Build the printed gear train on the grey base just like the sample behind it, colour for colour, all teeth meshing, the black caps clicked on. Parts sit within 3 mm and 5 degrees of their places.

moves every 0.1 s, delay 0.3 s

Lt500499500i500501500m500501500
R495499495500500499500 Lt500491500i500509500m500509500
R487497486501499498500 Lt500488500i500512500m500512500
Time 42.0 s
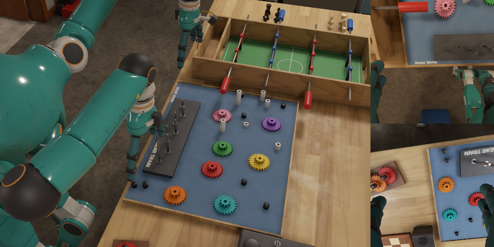C544 R476683412500600500536500593126t500425646i512574647m488574647e436637349 L503682515500600499465499406126t500575645i512426647m488426647e448642563

R478494475502498497500 Lt500489500i500511500m500511500
R470493467503497496500 Lt500492500i500511500m500511500
R465493463503496495500e459500457 Lt500493500i500511500m500511500
R464493462503497495500 Lt500494500i500511500m500511500
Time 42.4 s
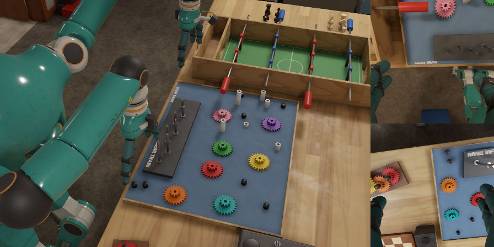C544 R472682408503600501535498594126t500425646i512574647m488574647e434637345 L503682515500600499465499406112t500565646i512436647m488436647e448642563

R465492462503497495500 Lt500494500i500511500m500511500
R465493462503496496500 Lt500494500i500511500m500511500
R465495462503496496500 Lt500493500i500511500m500511500
R464496462503497496500 Lt500492500i500511500m500511500
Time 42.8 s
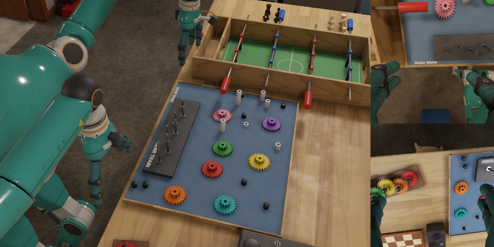C544 R457679392511599506530491595126t500425646i512574647m488574647e416638327 L503682515500600499465499406091t500557646i512449647m488449647e448642563

R464496462503497495500 Lt500491500i500512500m500512500
R465497463503497495500 Lt500491500i500512500m500512500
R470499468502497496500 Lt500491500i500512500m500512500
R478499476502498498500 Lt500491500i500513500m500513500
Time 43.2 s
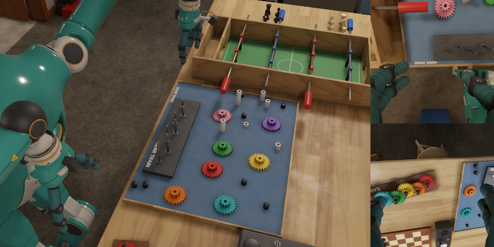C544 R441676375518598512523484596126t500425646i512574647m488574647e390642313 L503682515500600499465499406070t500549646i512461647m488461647e448642563

R487500486501499499500 Lt500489500i500512500m500512500
Lt500488500i500506500m500506500
Lt500487499i500505499m500505499
Lt500487499
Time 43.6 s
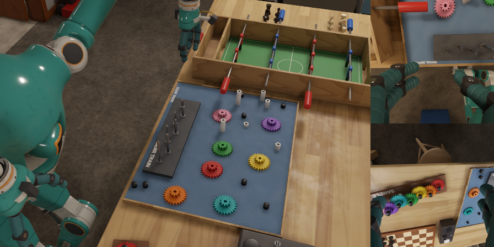C544 R429675362523596516519479596126t500425646i512574647m488574647e361646311 L503682515500600499465499406045t500538646i512476647m488476647e448642563

Lt500495498i500506498m500506498
Lt500501500i500501500m500501500
Lt500497500i500501500m500501500 B500502495
Lt500485495i500509497m500509497 B501507481
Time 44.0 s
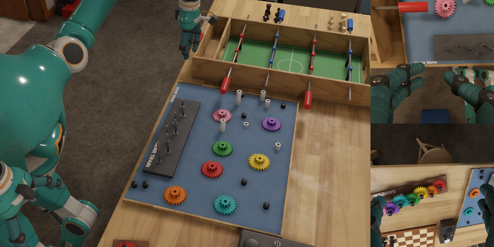C544 R429676362523596516519480596126t500425646i512574647m488574647e358646312 L503682515500600499465499406024t500523645i512482646m488482646e448642563

R500499500 Lt500473489i500518493m500518493 B502513464
Lt500500501i500499501m500499501 B503517451
Li500491503m500491503 B504519447
B504517452
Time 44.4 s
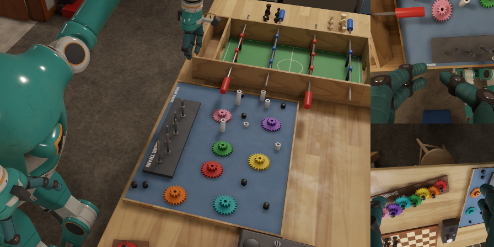C544 R426676361524596515522479595126t500425646i512574647m488574647e356646313 L506682512500600499461499408010t500515643i512488645m488488645e451642562

B502512465
B501505484
hold
R499501499
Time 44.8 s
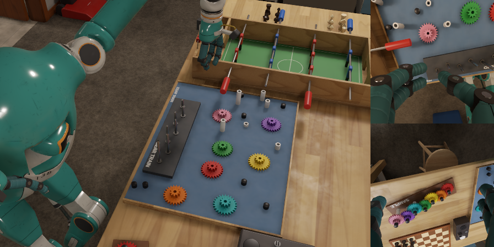C544 R417675361526596511536480591126t500425646i512574647m488574647e339646324 L519682498500600499448499415017t500518645i512484646m488484646e472642556

hold
hold
hold
hold
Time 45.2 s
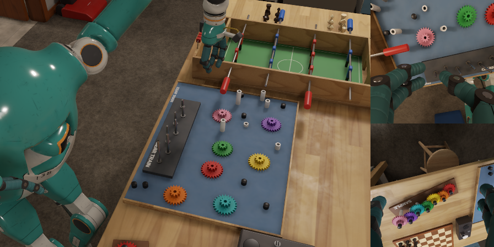C544 R416676361526596511538480590126t500425646i512574647m488574647e336646326 L520682496500600499447499415019t500519645i512483646m488483646e475642554

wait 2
L502501502500499500500
L504501503e500502501
L505501504499498500500e501503501
L507502505499497500500e501505502
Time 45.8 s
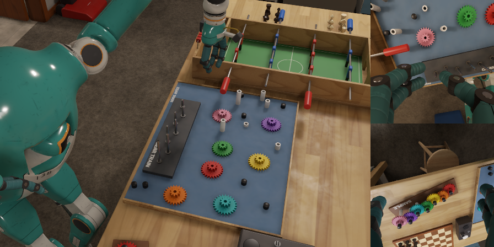C544 R416676361526596511538480590126t500425646i512574647m488574647e337646326 L520682496500600499447499415019t500519645i512483646m488483646e475642554

L508503506499496500500e502505502
L509504507500496500500e502505502
L510504508500496500500e502506502
L511506508499496500500e502506501
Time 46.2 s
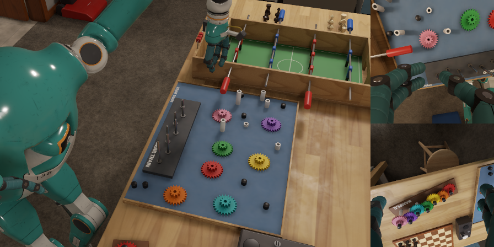C544 R416676361526596511538480590126t500425646i512574647m488574647e337646326 L523683498500600498450498413019t500519645i512483646m488483646e476643555

L511506507499496500500e503506501
L511506507500496500500e504505500
L511505507500497500500e504504499
L510506507501497500500e504505499
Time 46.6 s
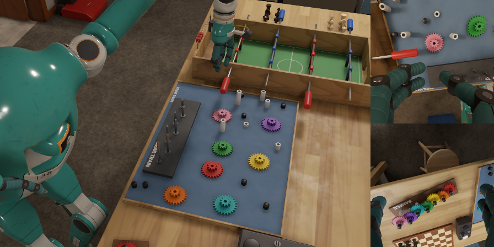C544 R416676361526596511538480590126t500425646i512574647m488574647e337646326 L527685501500600497456497410019t500519645i512483646m488483646e477645555

L509505505501497500500
L509505504501497500500
L508505505501497500500
L507504504501498500500
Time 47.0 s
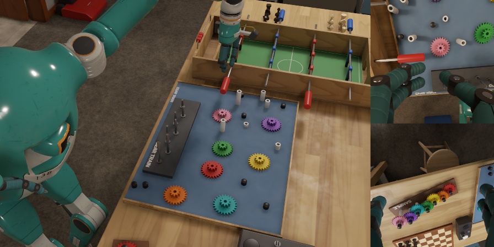C544 R416676361526596511538480590126t500425646i512574647m488574647e337646326 L532688504500600497460498408019t500519645i512483646m488483646e478648555

L506503503501498500500
L504503502
L503502502501499500500
hold
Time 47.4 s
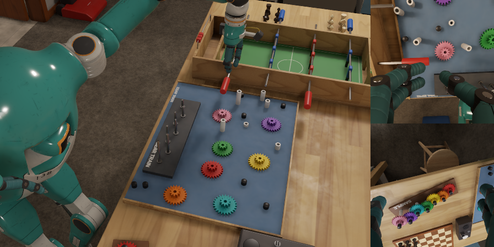C544 R416675361526596511538480590126t500425646i512574647m488574647e337646326 L535690506500600499464499407019t500519645i512483646m488483646e480648554

hold
L501502501
L504511503
L509522506500500499500
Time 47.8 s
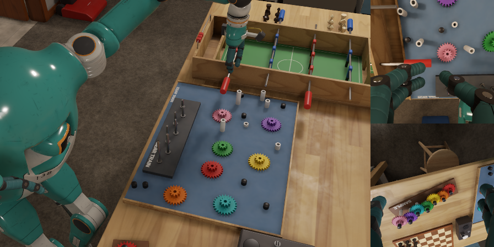C544 R416676361526596511538480590126t500425646i512574647m488574647e337646326 L536690507500600500465500406019t500519645i512483646m488483646e480649554

L513534509
L516542510
L514538509
L510529506
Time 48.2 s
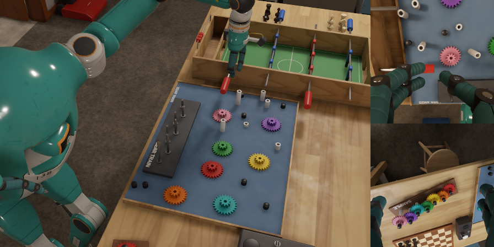C544 R416676361526596511538480590126t500425646i512574647m488574647e337646326 L539697508500600500465500406019t500519645i512483646m488483646e480649554

L506518504500500499500
L503510502
L501504501
hold
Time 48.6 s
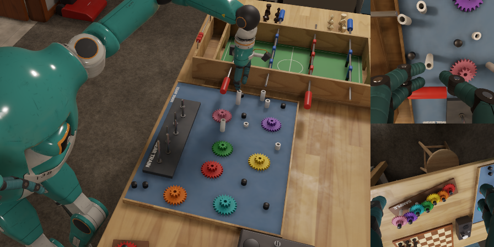C544 R416676361526596511538480590126t500425646i512574647m488574647e337646326 L545713512500600500465500406019t500519645i512483646m488483646e482651553

hold
L500509500
L500518500
L500524500
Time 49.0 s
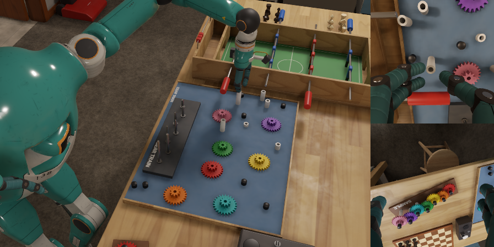C544 R416676361526596511538480590126t500425646i512574647m488574647e337646326 L545714512501600500465500406019t500519645i512483646m488483646e482651553

L500524500
L500520500
L500515500
L500510500
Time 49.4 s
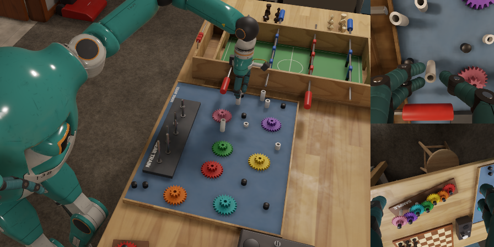C544 R416676361526596511538480590126t500425646i512574647m488574647e337646326 L545722512501600500465500406019t500519645i512483646m488483646e482652553

L500506500t500496500i500503500m500503500
Lt500495500i500504500m500504500
Li500504500m500504500
Lt500495500i500504500m500504500
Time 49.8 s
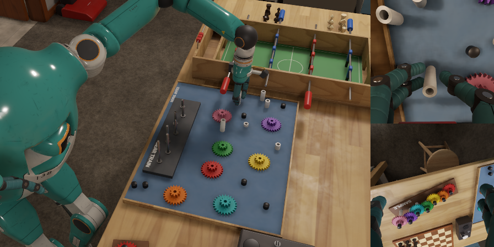C544 R416676361526596511538480590126t500425646i512574647m488574647e337646326 L545728512501600500465500406019t500518645i512483646m488483646e483654553

Lt500495500i500504500m500504500
Lt500498500i500504500m500505500
Lt500501500i500504500m500499500
Li500505500
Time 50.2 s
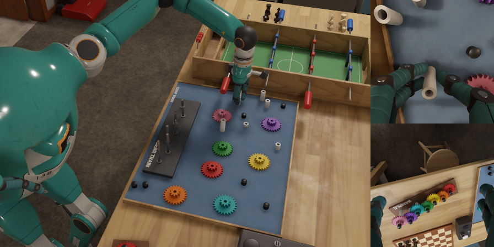C544 R416676361526596511538480590126t500425646i512574647m488574647e337646326 L545729512501600500465500406009t500513645i512487646m488486647e483654553

Li500505500m500499499
Li500505500
Lt500497499i500501499m500502499
Lt500495498i500501498m500503499
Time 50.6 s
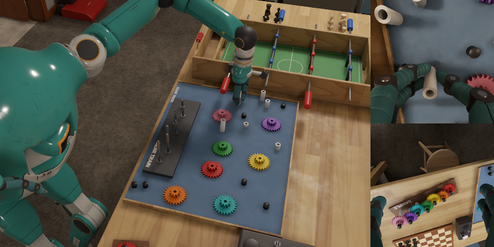C544 R416676361526596511538480590126t500425646i512574647m488574647e337646326 L545728512501600500465500406008t500514646i512491647m488486647e483654553

L500498500i500501499
L499489499m500504500
L497476498500502500500m500504499
L493463493501505500500t500498499
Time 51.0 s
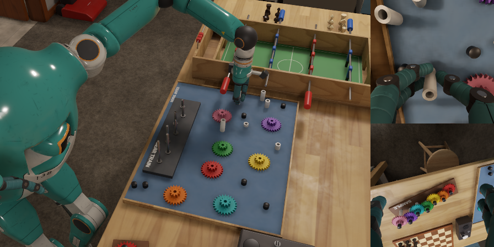C544 R416676361526596511538480590126t500425646i512574647m488574647e337646326 L545728512501600500465500406005t500512645i512493646m488486646e483654553

L488455487501508500500
L482459480500512500500
L476467474500516500500
L469479467500521501500
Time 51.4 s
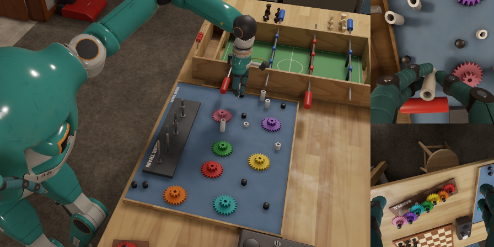C544 R416676361526596511538480590126t500425646i512574647m488574647e337646326 L542713509501600501458501409005t500512645i512493646m488487646e481651554

L465488463500524501500
L464493461500525501500
L464493460500525500500
L464494461500524500500
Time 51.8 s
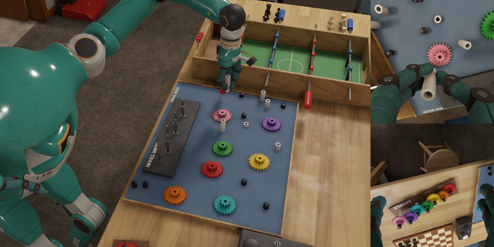C544 R416676361526596511538480590126t500425646i512574647m488574647e337646326 L531703498502600500437501423005t500512645i512494646m488487646e480649554

L463495461500524501500e517504484
L463495460500525501500
L464495460500525501500
L464496461500525501500
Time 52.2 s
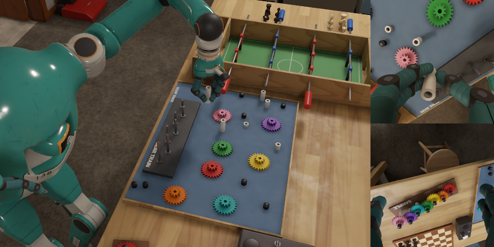C544 R416676361526596511538480590126t500425646i512574647m488574647e337646326 L515700480502600500412502452005t500512645i512494646m488487646e485651550

L464497461500525501500
L464498461500525500500e525504457
L465499462500524500500e522502456
L471502469500519501500
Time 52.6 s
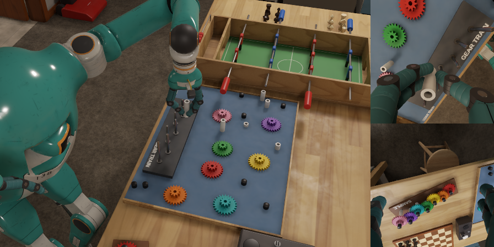C544 R416675361526596511538480590126t500425646i512574647m488574647e337646326 L498698463502600500401502489005t500512645i512494646m488487646e495653539

L479505478500514501500
L488506487499509501500
L494506493499504501500
L498504497
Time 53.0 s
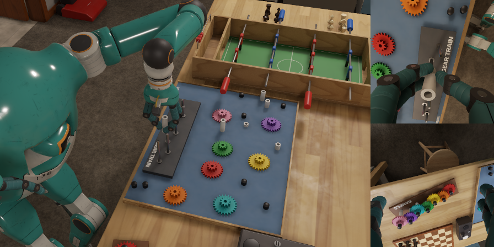C544 R416676361526596511538480590126t500425646i512574647m488574647e337646326 L484699448502600500402502521005t500512645i512494646m488487646e504655520

L500501499500501500500
L500500500
hold
L499501500
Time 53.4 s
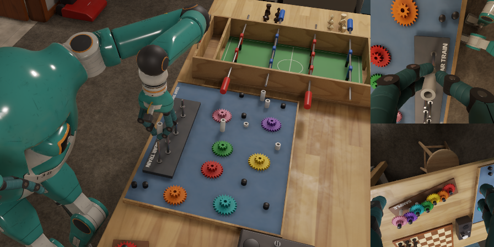C544 R416676361526596511538480590126t500425646i512574647m488574647e337646326 L481701445501600500404501527005t500512645i512494646m488487646e506657515

L497503499499500498500
L496506499499500496500
L497508499500500497500
L499509500
L499513500
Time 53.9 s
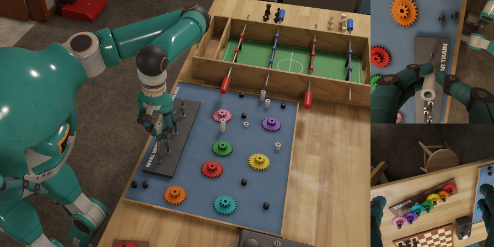C544 R416676361526596511538480590126t500425646i512574647m488574647e337646326 L481701445503600499404503528005t500512645i512494646m488487646e506657514

L500519500
L500528500
L500535500e501514501
L500534500
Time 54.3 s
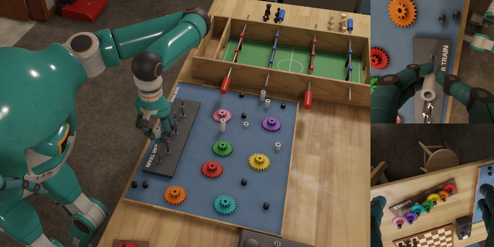C544 R416676361526596511538480590126t500425646i512574647m488574647e337646326 L480706445505600499404505528005t500512645i512494646m488487646e507659513

L500528500
L500518500t500498500i500499500
L500508500
L500502500
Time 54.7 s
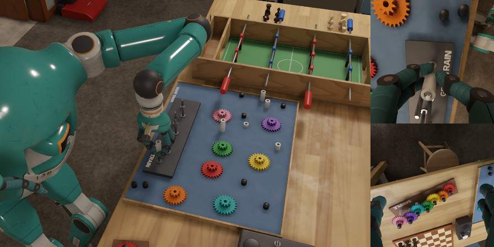C544 R416675361526596511538480590126t500425646i512574647m488574647e337646326 L480719445505600499404505528005t500512645i512494646m488487646e508665514

hold
hold
Lt500499500m500502500
Lt500500499m500501500
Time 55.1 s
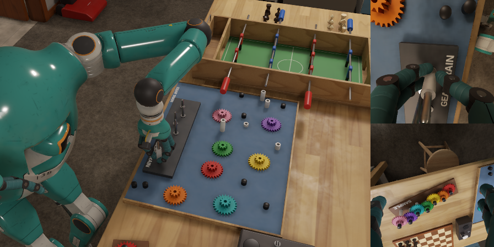C544 R416676361526596511538480590126t500425646i512574647m488574647e337646326 L480724445505600499404505528005t500512646i512493646m488487646e508668514

Lt500502500i500498500m500498500
Lt500503500i500497500m500497500
Lt500504500i500495500m500496499
Lt500504500m500496500
Li500494500m500499500
hold
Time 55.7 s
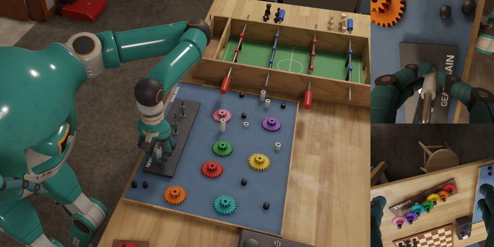C544 R416676361526596511538480590126t500425646i512574647m488574647e337646326 L480724445505600499404505528011t500515646i512490646m488484647e508668514

L500494500t500501500i500495500
L500483500t500501500
L500470500m500499500
L500458500
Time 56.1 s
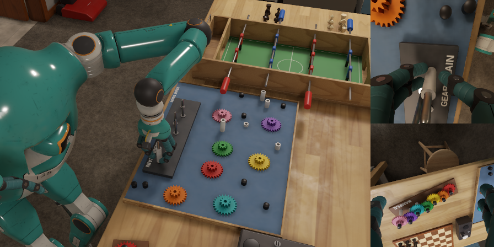C544 R416676361526596511538480590126t500425646i512574647m488574647e337646326 L480724445505600499404505528017t500518645i512485646m488483647e508668514

L507457506
L520468516
L532483524501501501500
L538497529501502501500e483495541
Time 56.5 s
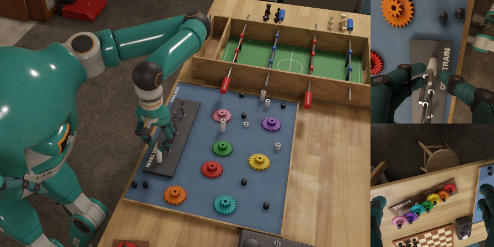C544 R416676361526596511538480590126t500425646i512574647m488574647e337646326 L480709445505600499404506528019t500519645i512483646m488482647e507662514

L541505531500502501500e480496540
L541509531500502501500e480497536
L541511531500502501500e481496529
L541513530500502501500
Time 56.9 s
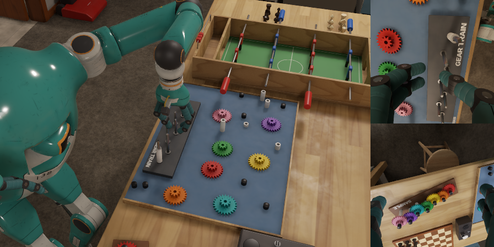C544 R416676361526596511538480590126t500425646i512574647m488574647e337646326 L495704456504600499405504529019t500519645i512483646m488482647e502657528

L540514530500502501500
L540516530501502501500
L534515526501502500500
L526513519
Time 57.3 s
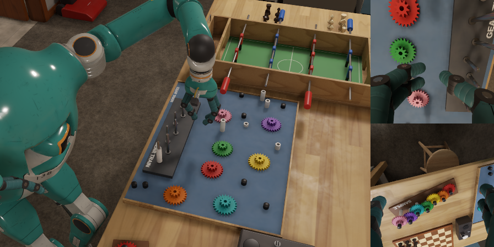C544 R416676361526596511538480590126t500425646i512574647m488574647e337646326 L513709469502600499405502532019t500519645i512483646m488482647e494656542

L517510512500501500500
L510507507
L504505504
hold
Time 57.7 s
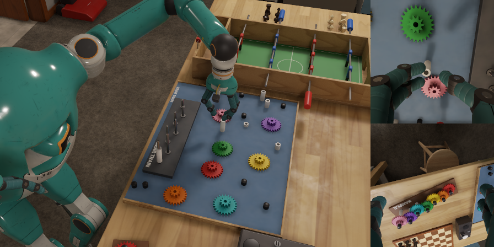C544 R416675361526596511538480590126t500425646i512574647m488574647e337646326 L528715480501600499406501535019t500519645i512483646m488482647e491657546

L500500500
hold
hold
L501508500
L501517500
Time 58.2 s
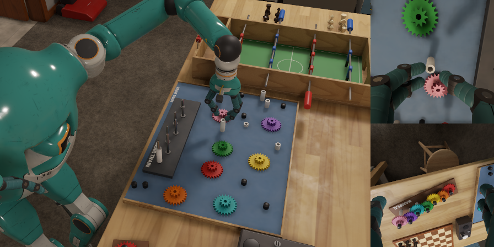C544 R416676361526596511538480590126t500425646i512574647m488574647e337646326 L529717481501600499406501535019t500519645i512483646m488482647e490657546

L500523500
L500523500
L500519500
L500514500
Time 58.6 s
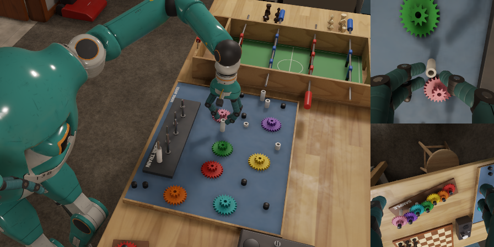C544 R416676361526596511538480590126t500425646i512574647m488574647e337646326 L529721481501600499406501535019t500519645i512483646m488482647e491658546

L500509500
L500505500
L500503500
hold
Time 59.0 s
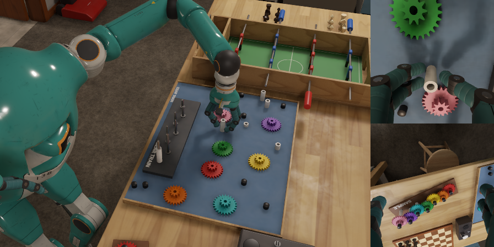C544 R416676361526596511538480590126t500425646i512574647m488574647e337646326 L529729481501600499406501535019t500519645i512483646m488482647e491660546

hold
Lt500496500i500503501m500504500
Lt500495500i500504501m500505500
Lt500495500i500504500m500505500
Lt500495500i500506500m500505500
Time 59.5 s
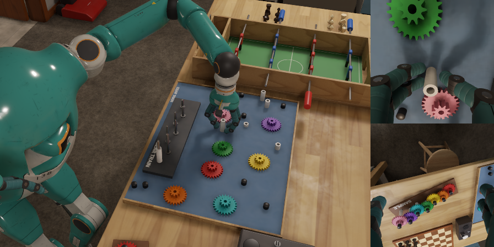C544 R416676361526596511538480590126t500425646i512574647m488574647e337646326 L529730481501600499406501535019t500519645i512483646m488482647e492660546

Lt500495500i500506500m500505500
Lt500495500m500505500
Lt500500499i500500499m500505500
Lt500496498i500504498m500502499
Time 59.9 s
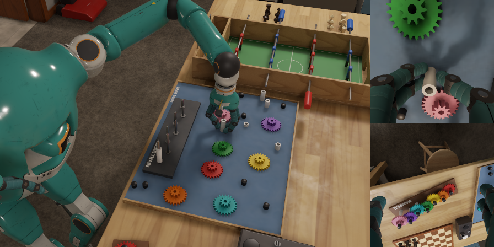C544 R416676361526596511538480590126t500425646i512574647m488574647e337646326 L529730481501600499406501535009t500513646i512487647m488487647e492660546

L499498499
L496490498t500495498
L492481495m500502499
L480475487500499500500
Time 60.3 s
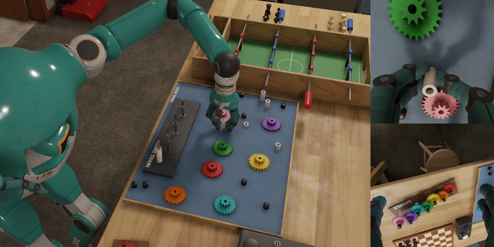C544 R416676361526596511538480590126t500425646i512574647m488574647e337646326 L529730481501600499406501535006t500513646i512489647m488490647e491660546

L468473480500498500500
L463473476500498500500
L462475475500498500500e507495489
L461477475500498500500
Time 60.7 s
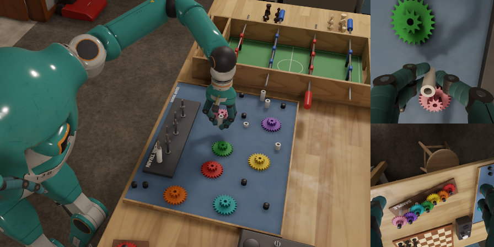C544 R416676361526596511538480590126t500425646i512574647m488574647e337646326 L522721477501600499406501534005t500512645i512489647m488489647e491658546

L460478475500498501500
L460480475500498501500
L461482475500498501500
L468489479500498501500
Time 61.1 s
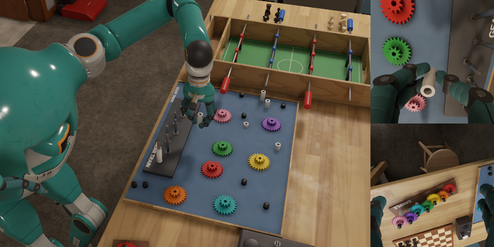C544 R416675361526596511538480590126t500425646i512574647m488574647e337646326 L507711467502600499405502531005t500512645i512489647m488489647e494656542

L477496485
L485500491
L491502494
hold
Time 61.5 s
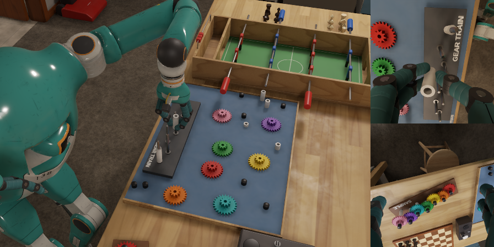C544 R416676361526596511538480590126t500425646i512574647m488574647e337646326 L491704457501600499404501528005t500512645i512489647m488489647e500657531

hold
L500500500
hold
L500501500500499499500
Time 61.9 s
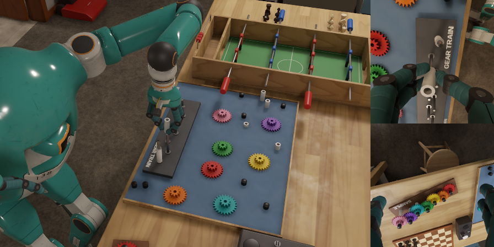C544 R416676361526596511538480590126t500425646i512574647m488574647e337646326 L486704454501600499404501528005t500512645i512489647m488489647e502658527

L500503500500500497500e499496500
L500506501500500495500
L500508501
L500509500500500499500t500496499m500503498
L500513500
